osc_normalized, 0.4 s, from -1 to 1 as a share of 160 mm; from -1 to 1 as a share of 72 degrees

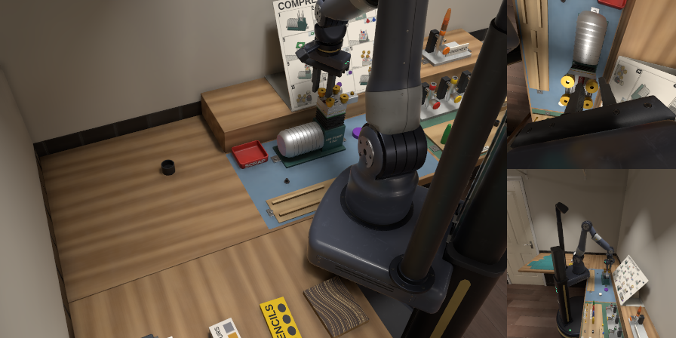R 300 -250 185, 0 0 -100, 99 -17 0, 29. Base. Camera -31 794 964, 32 -63 -71, -89 -46 1

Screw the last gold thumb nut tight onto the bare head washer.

[0.001, -0.001, -0.002, 0.007, -0.002, -0.710, 0.97, 0.000, 0.000, 0.000]
